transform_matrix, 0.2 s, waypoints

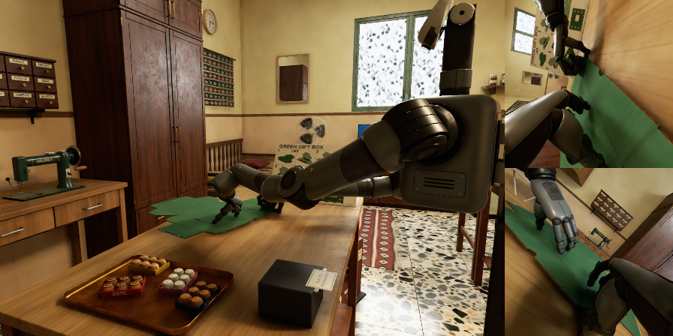R 716 -156 14, 36 11 -93, 88 29 38, 21, tips 16 20 108, 26 72 109, 6 43 74, -13 40 67. L 779 36 20, 58 -2 -81, -4 100 -5, 96, tips 17 13 122, 29 -102 125, 6 -107 125, -18 -107 121. Camera -72 909 400, 63 -77 -15, -78 -63 -1
right matrix: -0.313 0.879 0.360 0.716 0.950 0.292 0.112 -0.156 -0.007 0.377 -0.926 0.014; gripper: 0.021; thumb: 0.016 0.020 0.108; index: 0.026 0.072 0.109; middle: 0.006 0.043 0.074; ring: -0.013 0.040 0.067
left matrix: -0.813 -0.038 0.581 0.779 -0.060 0.998 -0.019 0.036 -0.579 -0.051 -0.813 0.020; gripper: 0.096; thumb: 0.017 0.013 0.122; index: 0.029 -0.102 0.125; middle: 0.006 -0.107 0.125; ring: -0.018 -0.107 0.121

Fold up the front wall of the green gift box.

right matrix: -0.273 0.925 0.263 0.738 0.958 0.237 0.161 -0.143 0.086 0.296 -0.951 0.036; gripper: 0.020; thumb: 0.018 0.021 0.108; index: 0.027 0.073 0.109; middle: 0.006 0.044 0.075
left matrix: -0.818 -0.043 0.574 0.781 -0.043 0.999 0.013 0.040 -0.574 -0.014 -0.819 0.008; index: 0.028 -0.091 0.126
